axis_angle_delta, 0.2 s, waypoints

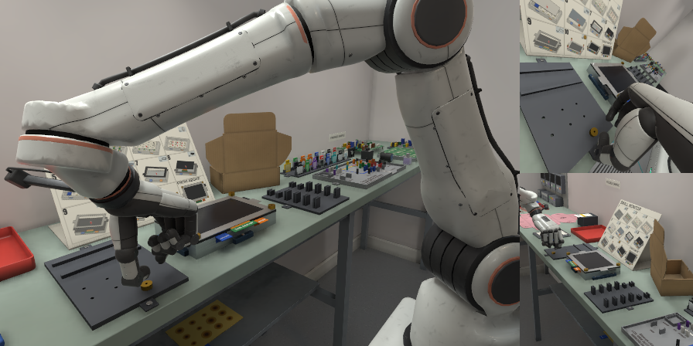R 476 309 42, 1 -4 -100, 45 -89 4, 14, tips 25 42 155, 25 92 157, 9 61 105, -14 57 94, -30 55 85. Base. Camera 11 531 339, 66 -71 -25, -73 -68 -2

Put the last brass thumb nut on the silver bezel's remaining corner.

position: 0.0 0.9 -0.3; rotation: 0.29 -0.05 0.95 3.1; gripper: 1.4; thumb: 0.0 0.0 0.0; index: 0.0 0.0 0.0; middle: 0.0 0.0 0.0; ring: 0.0 0.0 0.0; little: 0.0 0.0 0.0
base: 0.0 0.0 0.0
